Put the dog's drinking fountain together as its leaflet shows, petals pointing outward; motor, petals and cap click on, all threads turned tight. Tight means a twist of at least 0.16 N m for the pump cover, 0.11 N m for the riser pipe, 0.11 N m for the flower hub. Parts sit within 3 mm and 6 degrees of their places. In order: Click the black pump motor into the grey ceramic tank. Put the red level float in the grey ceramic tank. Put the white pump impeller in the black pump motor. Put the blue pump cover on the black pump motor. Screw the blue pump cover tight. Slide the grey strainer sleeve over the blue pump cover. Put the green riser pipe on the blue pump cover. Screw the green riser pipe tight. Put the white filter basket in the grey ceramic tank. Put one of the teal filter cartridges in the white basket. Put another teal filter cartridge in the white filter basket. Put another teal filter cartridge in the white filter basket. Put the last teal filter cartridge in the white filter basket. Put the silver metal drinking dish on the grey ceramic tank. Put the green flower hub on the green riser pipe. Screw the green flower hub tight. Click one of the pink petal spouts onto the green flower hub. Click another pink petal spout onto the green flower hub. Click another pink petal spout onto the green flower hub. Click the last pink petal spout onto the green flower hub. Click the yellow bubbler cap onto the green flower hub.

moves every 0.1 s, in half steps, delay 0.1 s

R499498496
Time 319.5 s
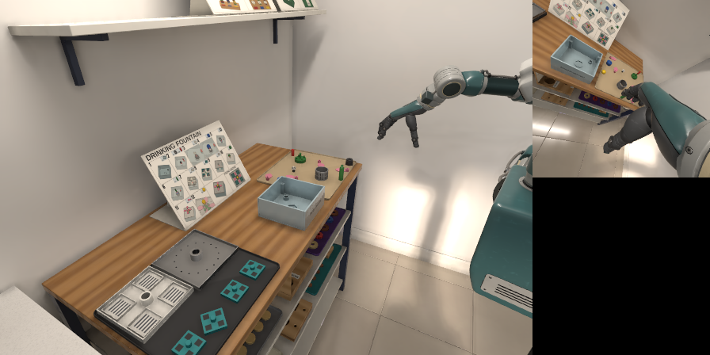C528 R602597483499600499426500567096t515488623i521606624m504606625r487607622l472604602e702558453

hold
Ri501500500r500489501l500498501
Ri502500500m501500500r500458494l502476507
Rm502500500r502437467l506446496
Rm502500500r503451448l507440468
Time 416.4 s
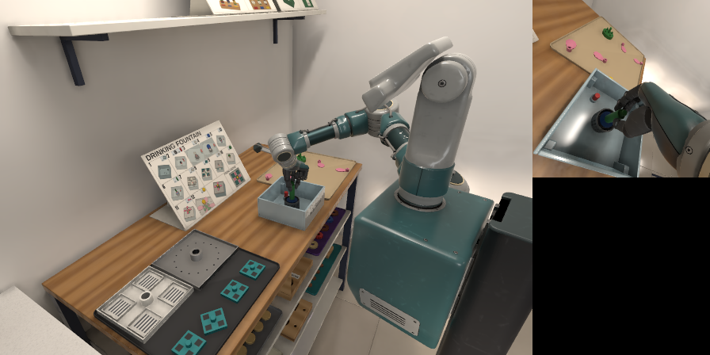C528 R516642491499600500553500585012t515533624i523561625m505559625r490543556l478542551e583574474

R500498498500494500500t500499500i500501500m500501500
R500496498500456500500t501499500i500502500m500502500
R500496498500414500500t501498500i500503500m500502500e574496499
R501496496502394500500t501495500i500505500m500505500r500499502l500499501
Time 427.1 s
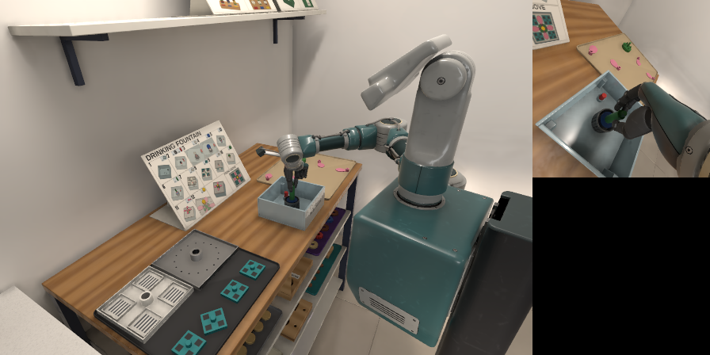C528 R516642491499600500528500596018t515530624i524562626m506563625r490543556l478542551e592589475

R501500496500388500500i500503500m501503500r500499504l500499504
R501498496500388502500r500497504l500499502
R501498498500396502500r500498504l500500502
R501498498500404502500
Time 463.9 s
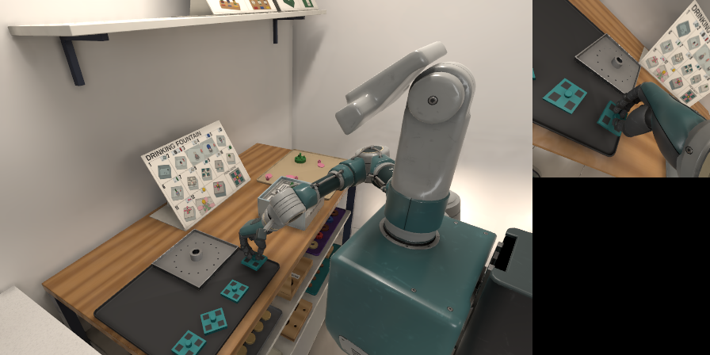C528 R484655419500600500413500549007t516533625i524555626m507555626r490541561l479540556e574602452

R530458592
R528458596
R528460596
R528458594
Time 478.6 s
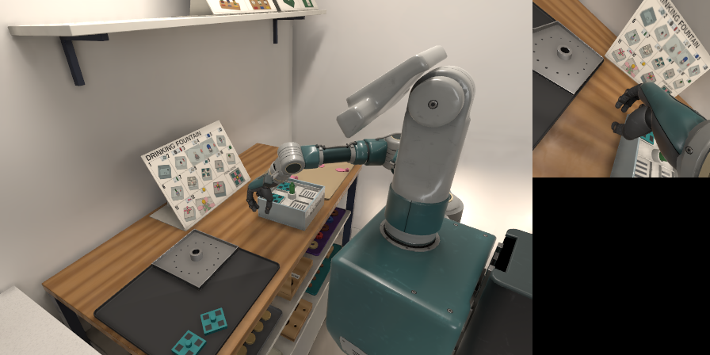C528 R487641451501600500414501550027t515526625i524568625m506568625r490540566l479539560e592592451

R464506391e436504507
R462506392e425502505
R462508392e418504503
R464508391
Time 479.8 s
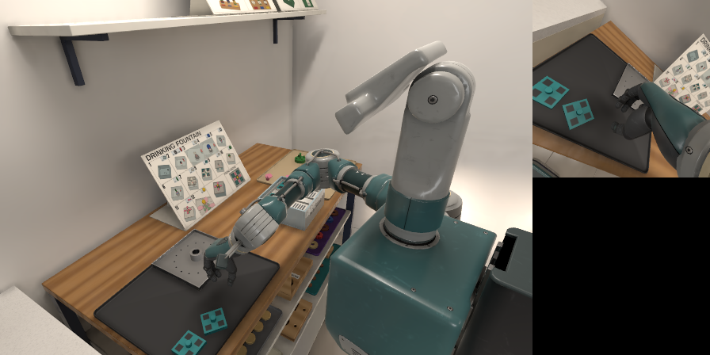C528 R465648384500600499413500550027t515526625i524568625m506568625r490540566l479539560e536600443

R476528425
R487526452
R495514477
hold
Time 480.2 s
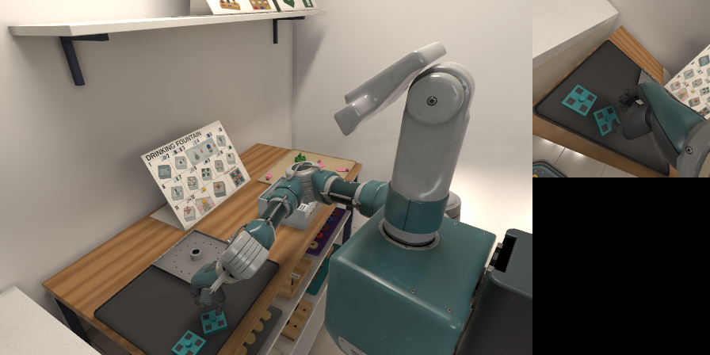C528 R460652371500600499413500550027t515526625i524568625m506568625r490540566l479539560e522605433

hold
hold
hold
R500512498
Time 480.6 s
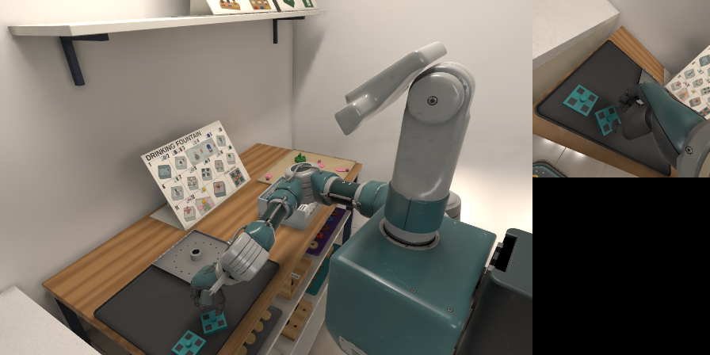C528 R460653371500600499413500550027t515526625i524568625m506568625r490540566l479539560e521605433

R500524498
R500530498
R500530498t500505500i500497500m500497500
R501526498t500507500i500495500m500495500e501508498
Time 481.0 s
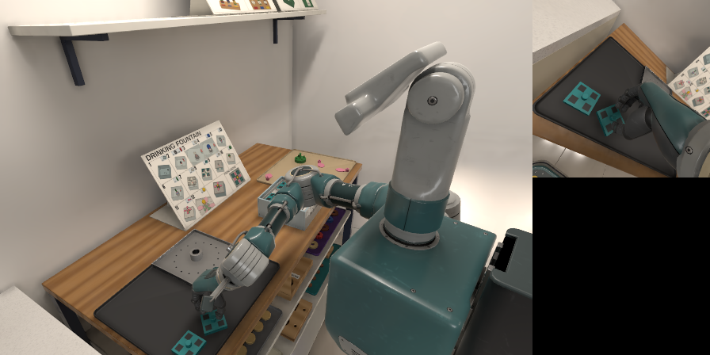C528 R460658371500600499413500550027t515526625i524568625m506568625r490540566l479539560e522608432

R501522498t500507500i500495500m500495500
Rt500506500i500494500m500495500
R499504496t500506500i500495500m500495500
Rt500506500i500494500m500495500
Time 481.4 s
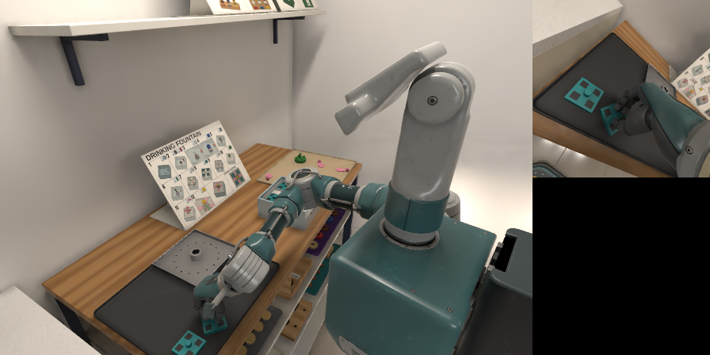C528 R460662371500600499413500550014t515534625i524562626m506562625r490540566l479539560e522609432

Rt500506500i500494500m500495500
R501500498t500501499m500500499
Rt501507497i499498498m500497498r500500499l500500499
Ri499499498r500500497l500500498
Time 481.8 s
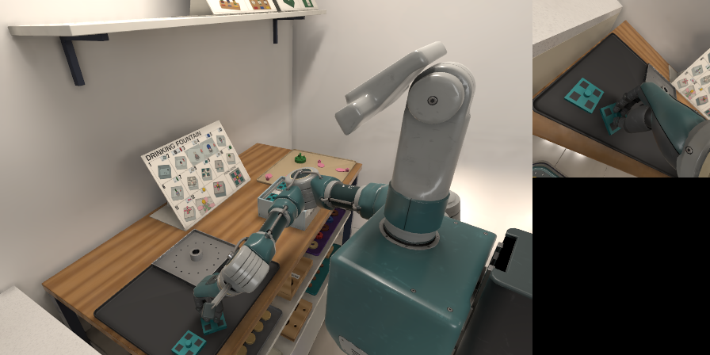C528 R460662371500600499413500550007t514536625i525557626m506559626r490540566l479539559e522609432

Ri499499499l501500497
Rr500500497
Rt501505499i499497499l500501498
R500496498
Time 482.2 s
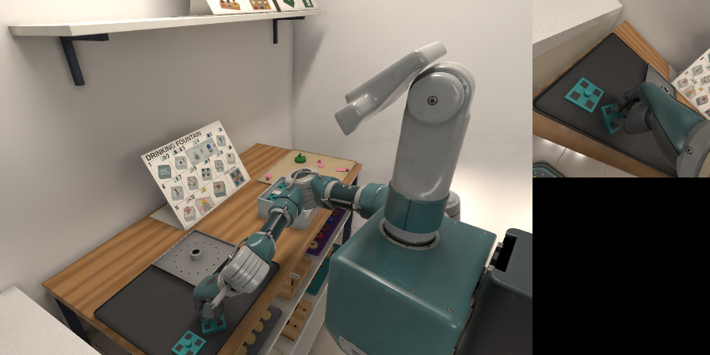C528 R460662371500600499413500550007t515538624i524559626m506559625r491540562l479539556e522609432

R503478503502498500500t500505499r499501499
R509460514502496500500
R526452541500492500500
R543456568500486500500e583462565
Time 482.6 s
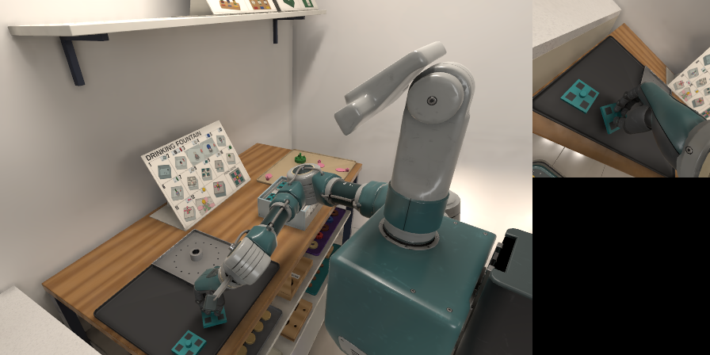C528 R461657372500600500413500549007t515537625i524558625m506559625r490541561l478540556e523607434

R553462586500482500500e611460573
R556470592500480500500e631464568
R557476594500480500500e640470554
R557478594500480500500e647470542
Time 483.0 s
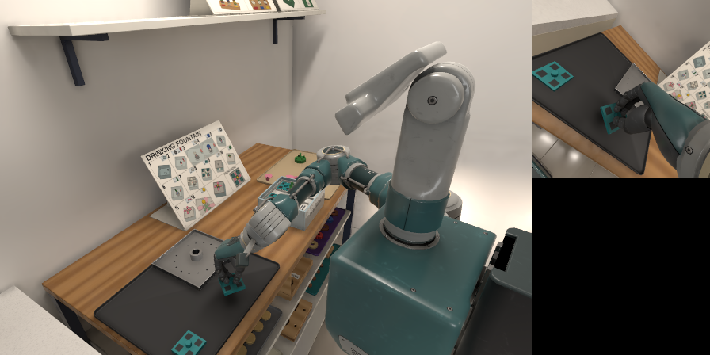C528 R473649392499600500407499536007t515537625i524558625m506559625r490541561l478540555e544599447

R559480593500480500500
R559478593500480500500
R557478594500482500500
R557480594500482500500
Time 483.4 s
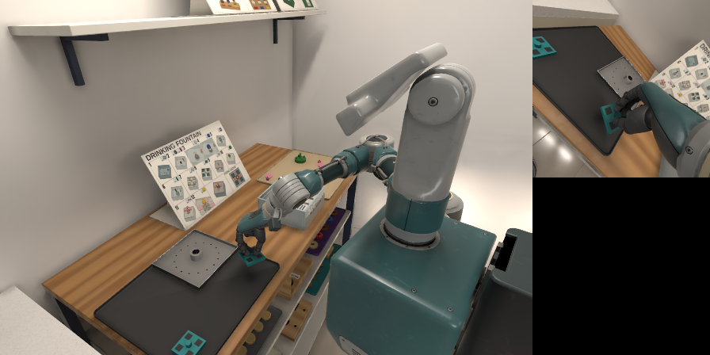C528 R485645412499600500402499522007t515537625i524558625m506559625r490541561l478540555e575594453

R557480596500480500500
R557480596500480500500e603482474
R557480594500480500500
R557480594500480500500
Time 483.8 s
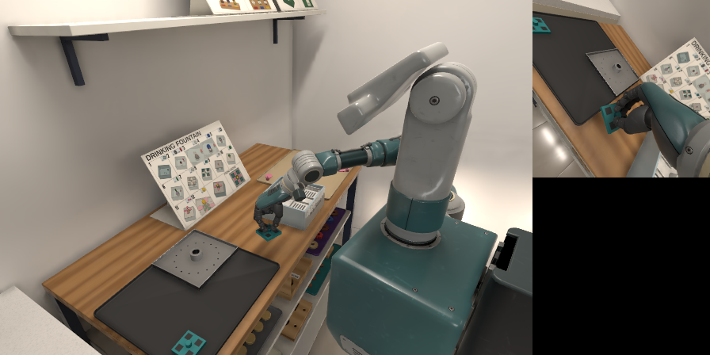C528 R497640433499600499400499508007t515537625i524558625m506559625r490541561l478540555e600590449

R559480593502480500500
R559480593502480500500
R559484593500478500500
R557490594500478498500
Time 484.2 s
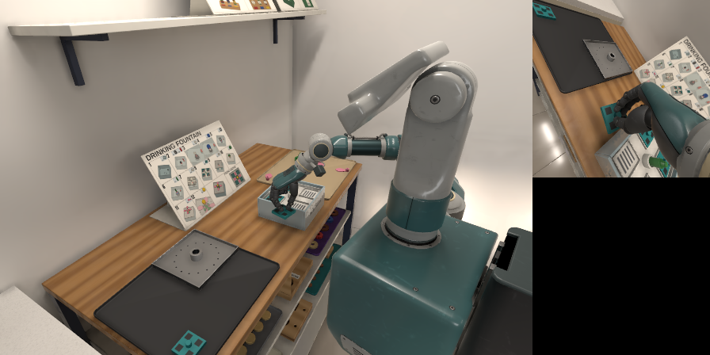C528 R509636453499600499400498494007t515537625i524558625m506559625r490541561l478540555e613589444

R553504588501480498500
R549520579502482500500
R535534553502488500500
R520540526502494500500
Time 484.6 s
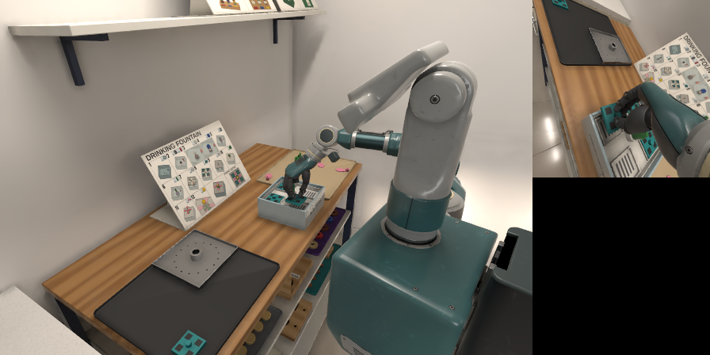C528 R520639472499600499402499480007t515537625i524558625m506559625r490541561l478540555e616590442

R508528506
hold
Rt499506498i500498500l501500499
hold
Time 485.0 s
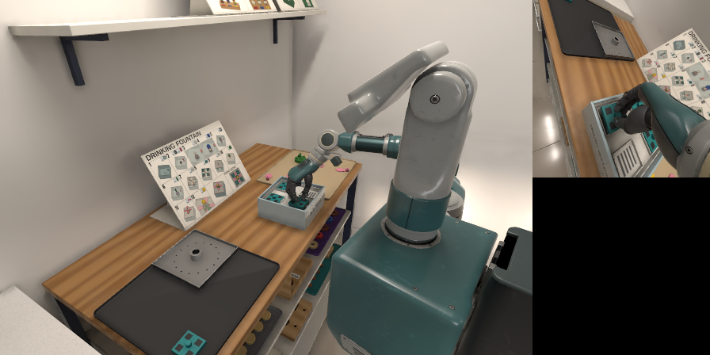C528 R521644474499600500402499478007t515537625i524558625m506559625r490541561l478540555e616591442

hold
hold
hold
R499496496
hold
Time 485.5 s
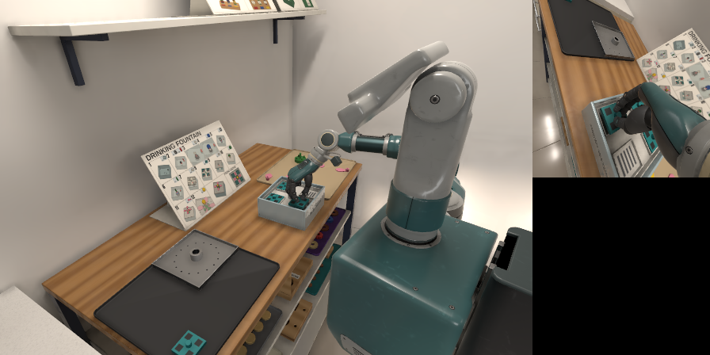C528 R521643474499600500402499479007t514537625i524558626m506559625r490541561l479540555e616591443

hold
hold
R499504496500502502500
R499508496500504502500
R501512498
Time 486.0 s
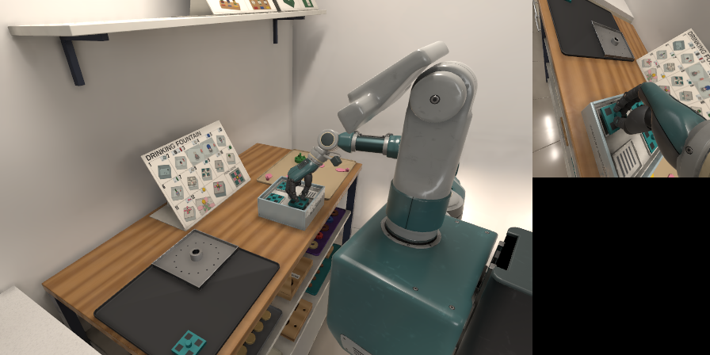C528 R521643474499600500402499479007t514537625i524558626m506559625r490541561l479540555e616591442

R501512498
R500514498
R499512496
R499508496
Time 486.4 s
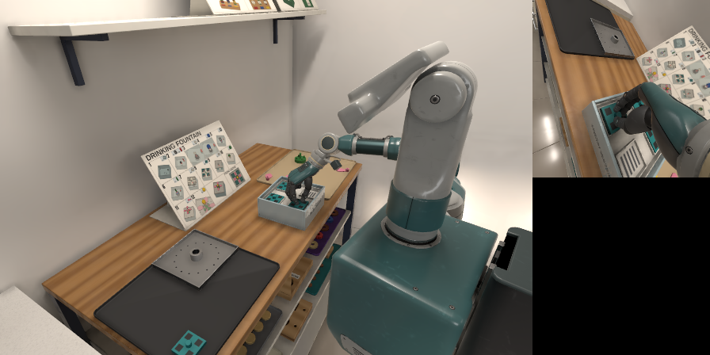C528 R521646474498600500402498480007t514537625i524558626m506559625r490541561l479540555e616592442

hold
hold
R501498498t500504499m500498499
R501496498t500501500i500499500m500499500
Rt500499500i500501500m500501500
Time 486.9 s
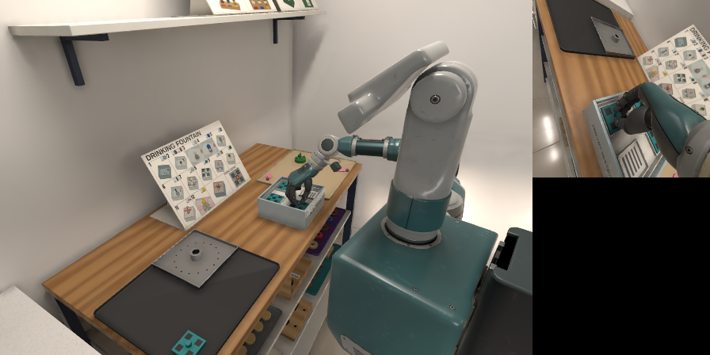C528 R521648474498600500402498480007t514537625i524558626m506559625r490541561l479540555e616592442

Rt500499500i500502500m500501500
R499498496t500498500i500502500m500502500
Rt500498500i500503500m500503500
Rt500494500i500505500m500505500r500500501l500500501
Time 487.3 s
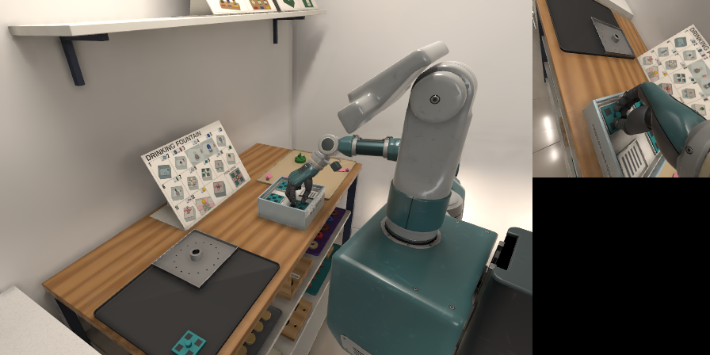C528 R521647474498600500402498480010t514535625i525560626m506561626r490541561l479540555e616592442

Rt501492500i499506500m500506500r500500502l500500502
R499496496m500503500
R499482494r500500502l500500502
R495464489t500500499i500500499m500499500r500500502
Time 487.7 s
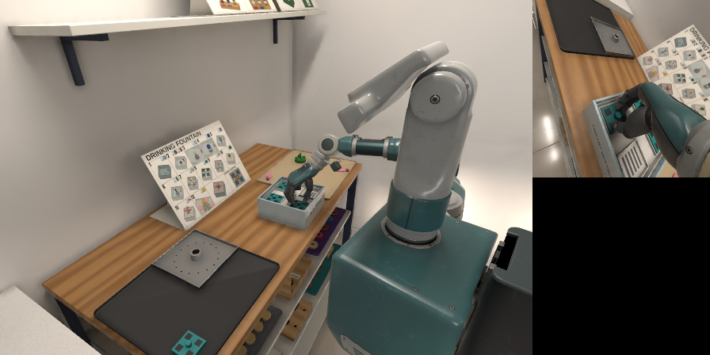C528 R521647474498600500402498480022t515529625i524565626m506567626r490541562l478540556e616592442

R482458467t500498500i500502500m500502500r500500502l500500501e500488502
R466464442t500498500i500502500r500500502l500500501e495490505
R451476421500498500500e488492509
R444486410r500499501l501499501
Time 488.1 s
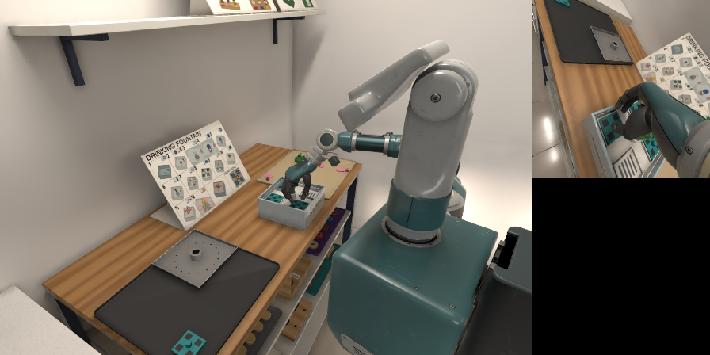C528 R519641470498600500402498480026t515526625i524567626m506568626r490541565l478540558e616590442

R443494404
R443500404500498500500
R445502404
R443504404
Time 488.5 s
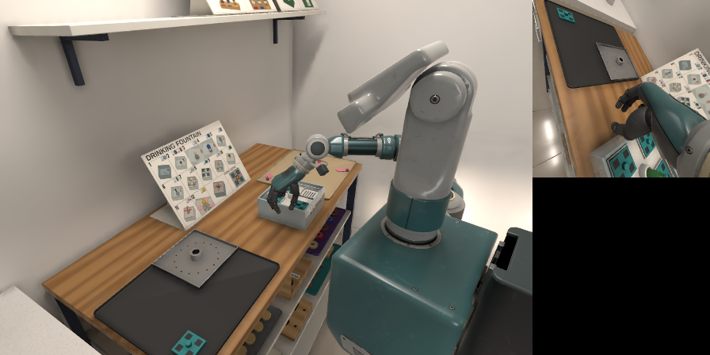C528 R506638449499600500402499479028t515525625i524568626m506569626r490540566l479539559e610590445

R443506404498498500500e445498521
R443508404e435498521
R443510404500498500500e431498520
R445512404e424500518
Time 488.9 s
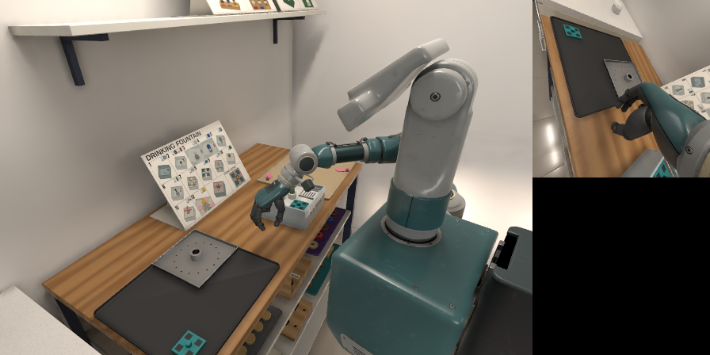C528 R495639432499600499402499478028t515525625i524568626m506569626r490540566l479539559e598589450

R445510406
R445512406500498502500
R445512404
R443512404500498500500
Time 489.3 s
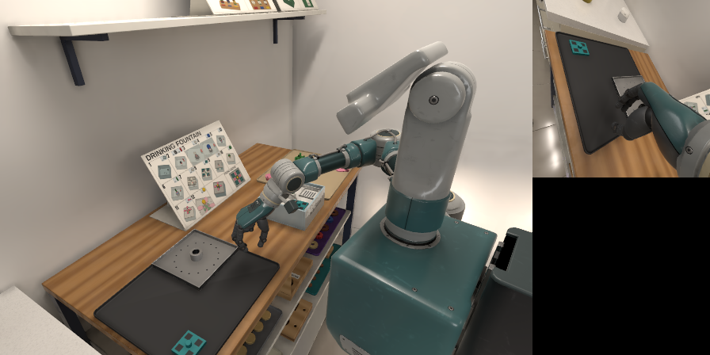C528 R482643410499600500403499477028t515525625i524568626m506569626r490540566l479539559e580590453

R443512404
R443514406e394510484
R445514406500498500500
R445514406
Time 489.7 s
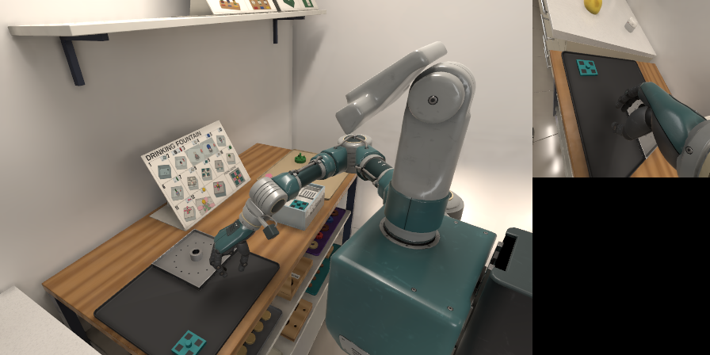C528 R470645390499600499403499476028t515525625i524568626m506569626r490540566l479539559e556593451

R445514406
R445514406e400518451
R448516407500498502500e408512448
R449518411
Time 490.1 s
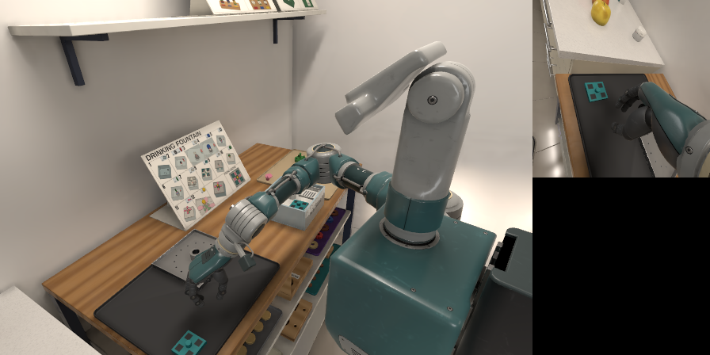C528 R458648371500600499403500475028t515525625i524568626m506569626r490540566l479539559e534596443

R458518428
R471516447
R485510473
hold
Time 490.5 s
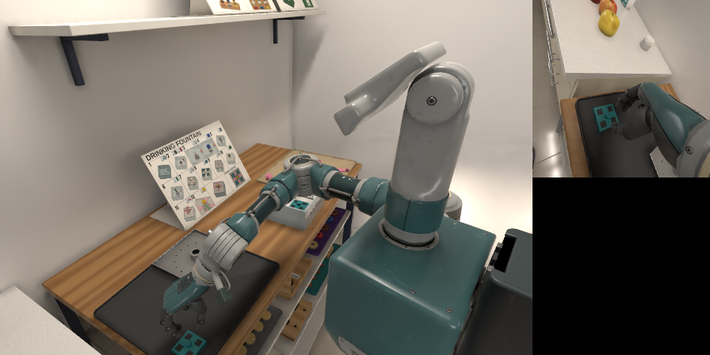C528 R450652357500600499403500474028t515525625i524568626m506569626r490540566l479539559e519599432

hold
R501500498500498500500
hold
hold
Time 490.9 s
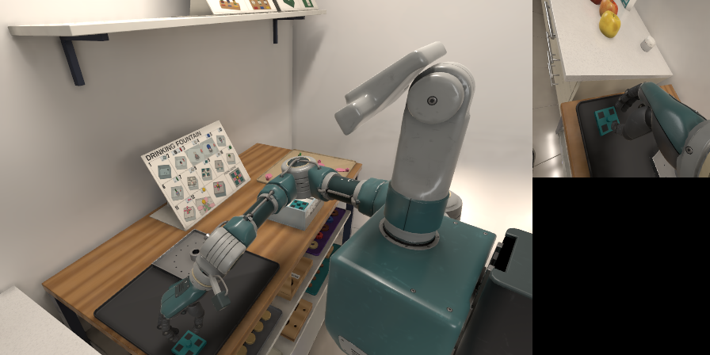C528 R449653355499600499403499474028t515525625i524568626m506569626r490540566l479539559e518600432

hold
hold
R502500500
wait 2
R501500498
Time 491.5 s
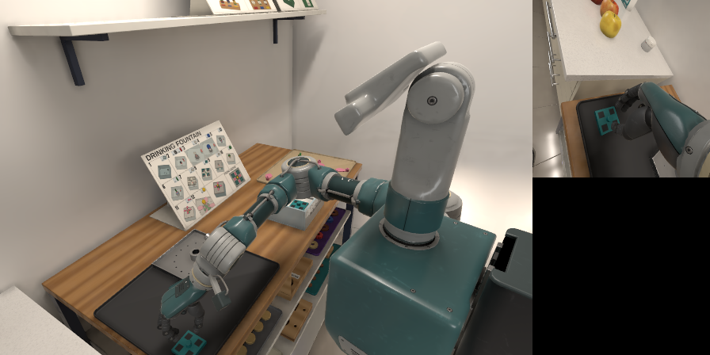C528 R449653355499600499404499474028t515525625i524568626m506569626r490540566l479539559e519600432

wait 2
R501512498
R501524496
R501532496
R499530496502502500500t500504500i500497500m500496500
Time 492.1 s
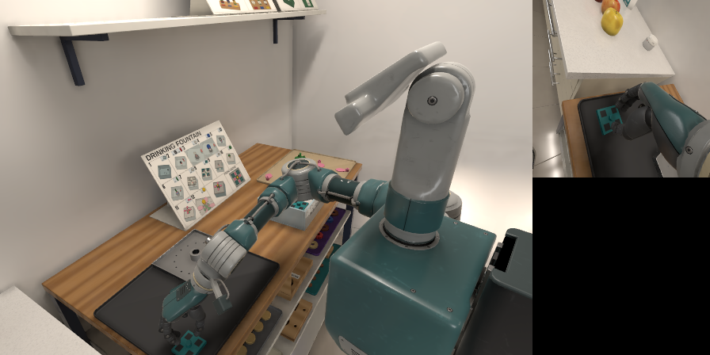C528 R449656355499600499404499474028t515525625i524568626m506569626r490540566l479539559e519602432

R501528498t500506500i500494500m500494500
R501522498500500500500t500506500m500494500
R501512498t500505500i500494500m500494500
R500504498t500505500i500494500m500494500
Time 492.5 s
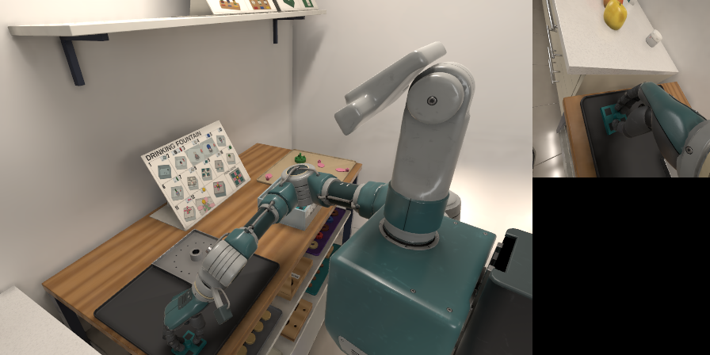C528 R449661354500600499403500474018t515531625i524563626m506563626r490540566l479539559e519606431

R500500498t500505500i500494500m500494500
Rt500505500i500494500m500494500
Rt500500499i500494499m500499499
Rt500504499i500498499m500497498
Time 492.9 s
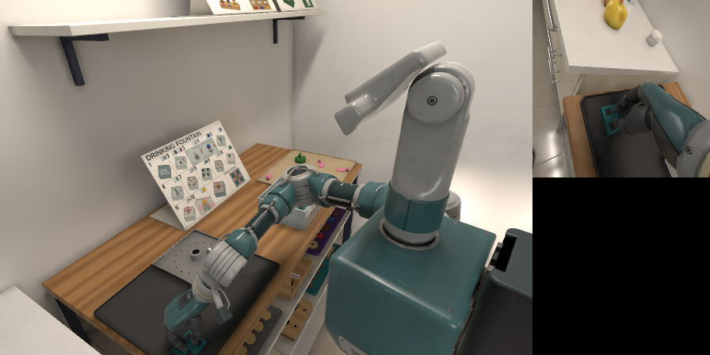C528 R449661354500600499403500474007t515535625i524556626m506558627r490540566l479539559e519606431

Rt501507498i499499499m500496498r500501498l500500499
Rt501508498r500500497l500500498
Ri499498499r500500497l500500497
Rt500506498r500500497
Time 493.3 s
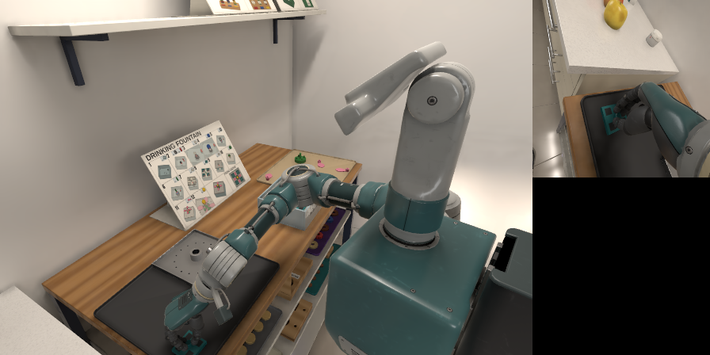C528 R449662354500600499403500474007t515535625i524556626m506557626r490540564l478539558e519606431

R502496500
R503480503e501480506
R509462512
R523454538
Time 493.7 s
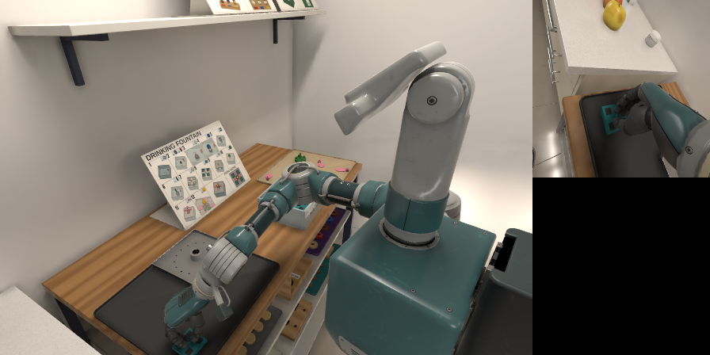C528 R449659355500600499403500474007t515535624i524556625m506557626r490540562l478539556e519604431

R539456563
R550460581r500501499l501501499
R555466586e589470555
R555470588500498498500e599468553
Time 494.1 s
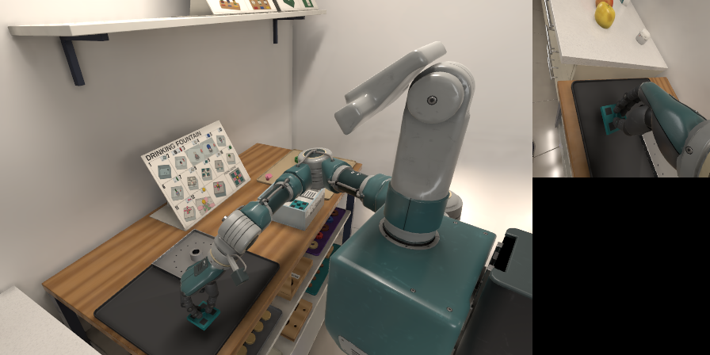C528 R458650370499600499403499474007t515535624i524556625m506557626r490541561l479540555e530598441

R553474588e603470546
R553474588
R555476588
R555476588
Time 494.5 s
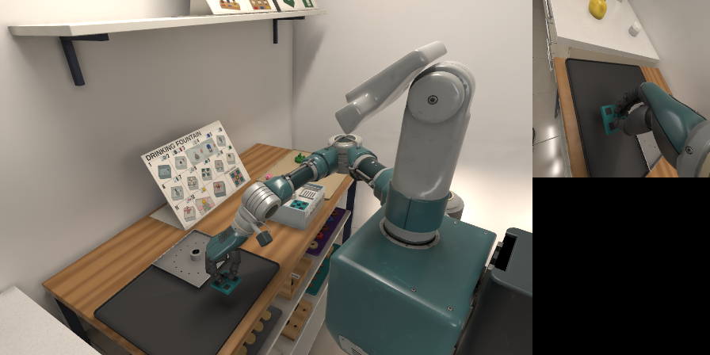C528 R468645387500600499404500473007t515535624i524556625m506557626r490541561l479540555e552592450

R553476588500498500500
R553476588
R554478590e598486500
R554478590
